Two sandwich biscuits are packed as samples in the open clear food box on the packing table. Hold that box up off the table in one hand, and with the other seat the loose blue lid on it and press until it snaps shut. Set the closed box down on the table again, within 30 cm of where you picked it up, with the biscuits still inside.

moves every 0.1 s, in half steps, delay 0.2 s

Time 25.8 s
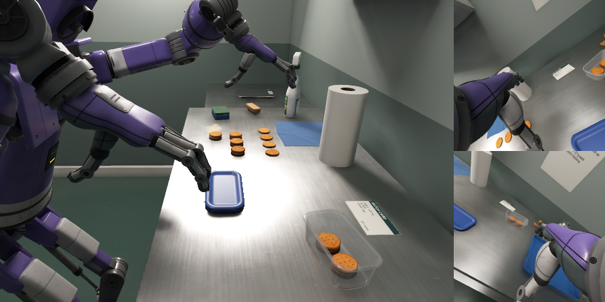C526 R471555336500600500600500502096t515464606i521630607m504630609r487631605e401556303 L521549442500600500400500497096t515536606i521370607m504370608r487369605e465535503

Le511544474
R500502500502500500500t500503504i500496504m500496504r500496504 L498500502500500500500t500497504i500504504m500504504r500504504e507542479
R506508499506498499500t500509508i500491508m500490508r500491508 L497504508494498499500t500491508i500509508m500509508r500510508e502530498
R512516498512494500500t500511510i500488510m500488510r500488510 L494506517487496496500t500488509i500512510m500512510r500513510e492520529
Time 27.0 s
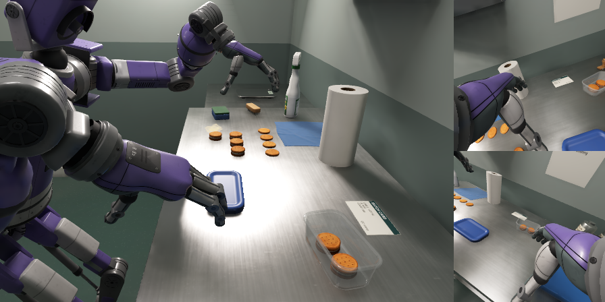C526 R481569337498594534598495520096t515473615i521615618m504616619r487616616e402572307 L515553455511592463401507489096t515527615i521385619m504384620r487383616e454560523

R581544513518492499500t500510505i500495502m500497501 L482518543465494493500t500490505i500504502m500503501
R592536520508496499500t500501500i501500500m500499500e563482505 L482518543465494493500t500500499i500499500m501500500
R596526523500502498500t500501500i500501500m500501500e581500519 L482516543465494493500t500499500i500499500m500499500
R599518527494504499500t500498499i500503499 L482516543467494495500t501502499
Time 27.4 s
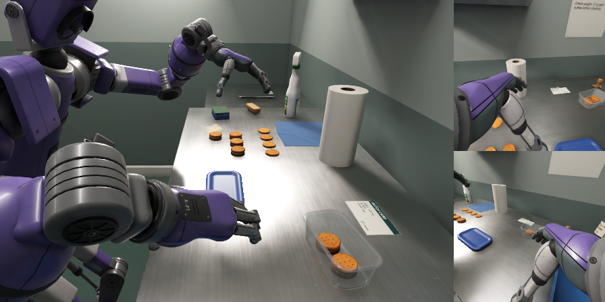C526 R496579339494587549596491527096t515480619i521612620m504614621r487616616e411570308 L511556463518578441402509482096t515520619i521387620m504386620r488384616e439571534

R599516529490506499500m500501500 L481518541467494493500
R601516530490506499500 L481520541465494493500
R599514531490506499500 L481518541465494493500t499500500
R597514529490506497500 L481518539465494493500e416522520
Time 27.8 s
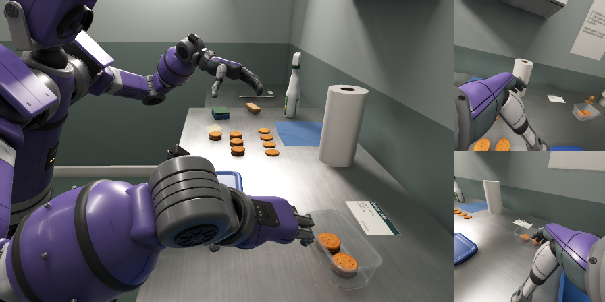C526 R517583345495589545597492525096t515479618i521615619m504616620r487616616e431572317 L507559472526560424404510475096t516521618i521385619m504384620r488384616e421578542

R599516529490506497500 L481520539465494493500
R597516527490506499500 L481520539467494493500
R595514527490506499500 L481520539465494493500
R580512523490506499500 L481520539465494493500
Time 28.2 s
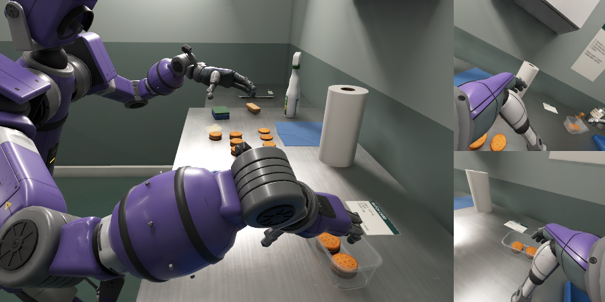C526 R538587351497592540597494522096t515479618i521615619m504616620r487616616e450570330 L503562480532537413405508468096t515521618i521385619m504384620r488384616e404584544

R555508517 L483518537467494495500
R536504509496502499500 L484518532471494494500
R519502503 L489514524477496495500
R508500501498502498500 L494508515486498498500
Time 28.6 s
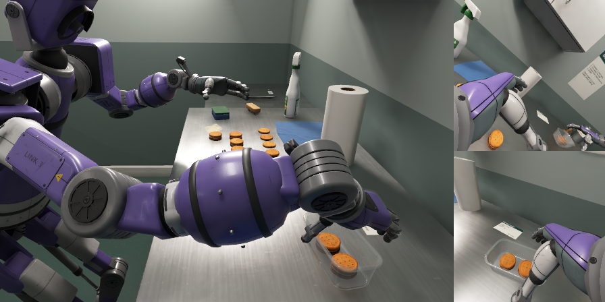C526 R553590356497593536598495520096t515479618i521615619m504616620r487616616e460563342 L499565488538512408407505462096t515521618i521385619m504384620r488384616e392594539

L497504506494498499500
hold
L500500500
hold
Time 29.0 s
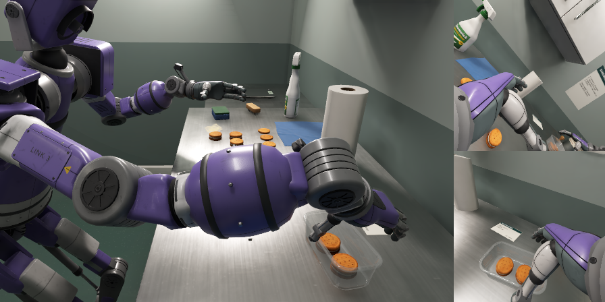C526 R555590356498594534598495519096t515479618i521615619m504616620r487616616e461562342 L498566491540503409408503460096t515521618i521385619m504384620r488384616e389597537

R500502502t500503502i500494503m500495503r500496502 L500500500
R499512506t500504503i500493504m500494503r500495503
R498526512m500494503r500495503
R497540519t500506503i500495503m500494503r500496503
R497548523t500507503i500494502m500495502r500495503
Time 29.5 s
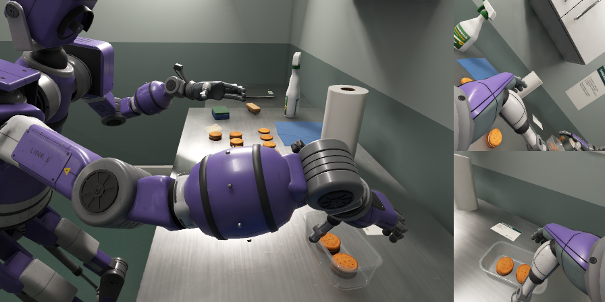C526 R554592357498594534598495519096t515481620i521610622m504611623r487612618e460564342 L498566491540503408408503460096t515521618i521385619m504384620r488384616e389597537

R499538518t500507503i500495502m500495501r500495502
R498526514t500505502m500495500r500494501
R499512506t500504501i500496501m500495500r500495500
Rt500499500i500498501m500494501r500495500
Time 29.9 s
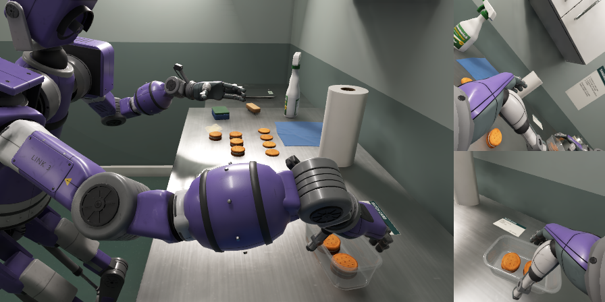C526 R554600361498594534598495519096t515488623i521604625m504605625r488606622e459570343 L498566491540503408408503460096t515521618i521385619m504384620r488384616e389597537

Ri500502499m500494500r500495500
Rm500495500r500495500
Ri500502499m500496499r500495500
Ri500502499m500495500r500495500
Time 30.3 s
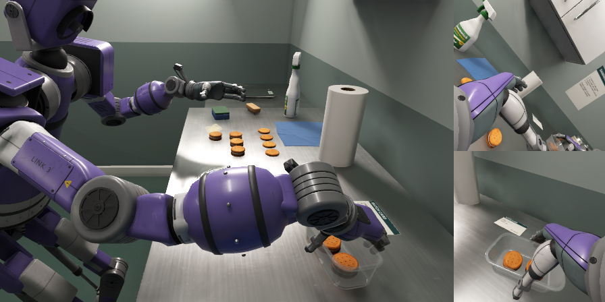C526 R554601361498594534598495519096t515487623i521605624m504597625r488600622e459570343 L498566491540503408408503460096t515521618i521385619m504384620r488384616e389597537

R500500500m500495500r500495500
Ri500502500m500495501r500495500
Rt500506502i500498501m500498500r500501500
Rt500518504i500491503m500496500
